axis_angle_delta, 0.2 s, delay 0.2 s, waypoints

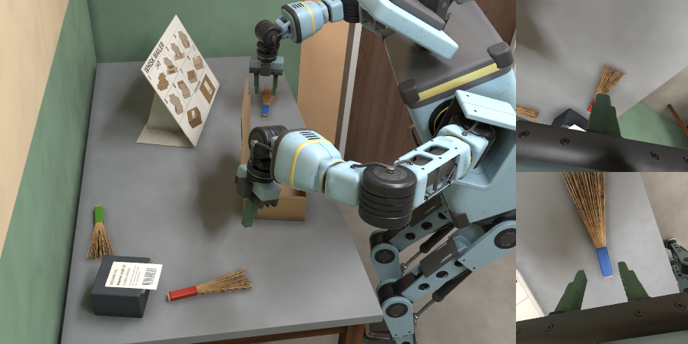R 514 -440 80, 1 0 -100, -100 8 -1, 49. L 538 318 157, 21 15 -97, -56 83 1, 0. Base. Camera 500 1335 1062, 1 -80 -60, -100 -4 2

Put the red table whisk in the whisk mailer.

right position: 0.0 0.0 0.0
left position: 0.4 0.3 -0.3; rotation: -0.24 -0.27 -0.93 0.2
base: 0.0 0.0 0.0
